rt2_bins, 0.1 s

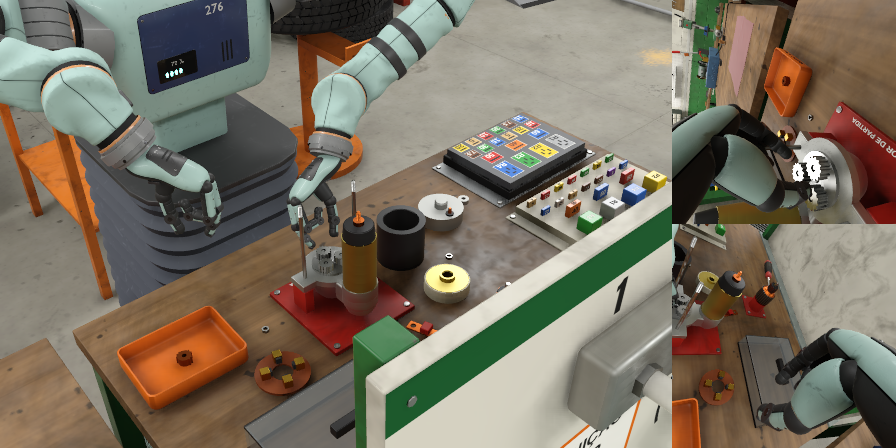R 446 -218 252, 0 0 -100, 76 65 0, 14, tips 12 21 105, 13 58 105, 5 37 62. L 401 -3 104, 44 0 -90, 0 100 0, 16, tips 12 -19 104, 13 -60 105, 5 -36 62. Base. Camera 1133 -520 795, -64 48 -60, 62 79 -3

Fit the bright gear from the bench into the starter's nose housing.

0 128 128 128 128 128 128 209 128 128 128 128 128 128 128 128 128 128 128 130 128 128 128 204 128 128 128 128 128 128 128 128 128 128 128 128
